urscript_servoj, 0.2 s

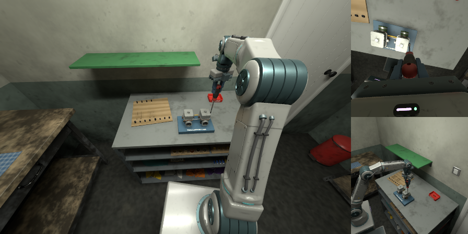R joints 0 24 1 75 -1 82 152, 597 6 300, -1 -1 -100, 48 -88 0, 31. Torso joints 510. Camera 3 161 672, 69 9 -72, 13 -99 0
servoj([-0.0066, 0.4174, 0.0097, 1.3147, -0.0131, 1.4240, 2.6613])
rq_move(183)
set_torso([0.510])

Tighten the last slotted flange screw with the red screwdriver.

servoj([0.0430, 0.4100, 0.0916, 1.3251, -0.0518, 1.4164, 2.2013])
rq_move(202)
